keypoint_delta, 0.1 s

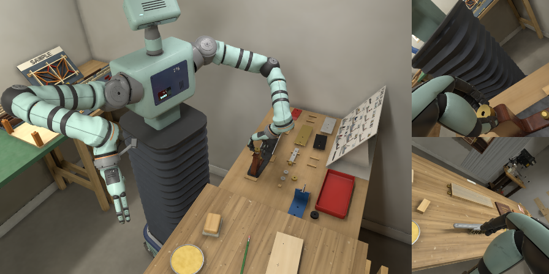R -250 661 532, 0 100 0, 29 0 -96, 81, tips 13 -10 103, 18 89 104, 3 90 105. L 190 943 1053, 0 100 0, 97 0 -23, 18, tips 18 -24 104, 20 -54 105, 4 -54 104. Base. Camera 1081, -3 63 77, 100 5 0

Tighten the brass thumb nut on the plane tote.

R499500499501500501501501501 L499499500505501499496501500t500501500i500499500m500499500 B500500500
